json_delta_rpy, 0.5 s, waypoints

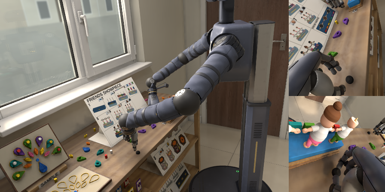R 457 -135 755, 0 0 -100, -26 97 0, 7, tips 18 32 106, 18 63 108, 6 45 63, -10 42 56, -22 42 51. L 513 279 787, 0 0 -100, -26 97 0, 32, tips 14 -23 125, 24 -71 125, 6 -70 125, -10 -40 66, -21 -39 60. Base. Camera 210 1237 1443, 21 -91 -36, -98 -19 -10

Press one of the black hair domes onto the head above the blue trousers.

{"right": {"position": {"x": -13.8, "y": -13.7, "z": 44.7}, "rotation": {"roll": 0.0, "pitch": 0.1, "yaw": 0.0}, "grip": 0.00, "thumb": {"thumb_x": 0.7, "thumb_y": 4.8, "thumb_z": -1.7}, "index": {"index_x": 0.7, "index_y": -4.7, "index_z": -1.9}, "middle": {"middle_x": 0.0, "middle_y": 0.1, "middle_z": 0.0}, "ring": {"ring_x": -0.3, "ring_y": 0.2, "ring_z": -0.3}, "little": {"little_x": 0.7, "little_y": -0.8, "little_z": 0.6}}, "left": {"position": {"x": 0.3, "y": -0.1, "z": -0.1}, "thumb": {"thumb_x": 0.1, "thumb_y": 0.2, "thumb_z": 0.0}, "index": {"index_x": 0.0, "index_y": -0.1, "index_z": 0.0}, "middle": {"middle_x": 0.0, "middle_y": 0.1, "middle_z": 0.0}, "ring": {"ring_x": 0.0, "ring_y": 0.0, "ring_z": 0.2}, "little": {"little_x": 0.7, "little_y": 0.1, "little_z": -0.8}}}
